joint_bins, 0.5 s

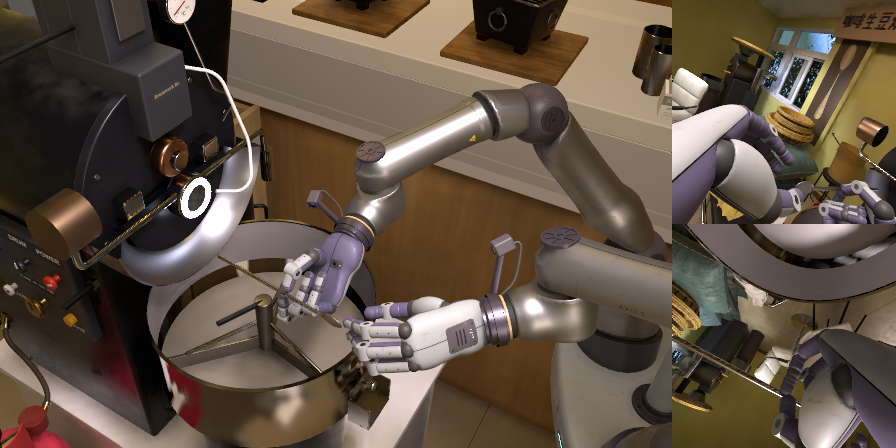R joints -26 39 75 69 33 91, 608 150 619, 44 81 40, 8 41 -91, 0, tips 17 42 113, 24 57 113, 5 31 79, -11 28 70. L joints -32 -3 123 73 -51 -12, 484 195 641, 84 -35 -42, -47 -86 -21, 27, tips 17 -29 137, 24 -73 138, 5 -73 138, -14 -73 134. Camera 437 765 1293, 11 -75 -65, -99 -15 1

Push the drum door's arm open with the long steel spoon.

128 128 128 128 128 128 1 128 128 128 128 128 128 128 128 128 128 128 128 149 138 104 165 160 117 11 129 118 125 127 134 126 128 131 127 128 128 128
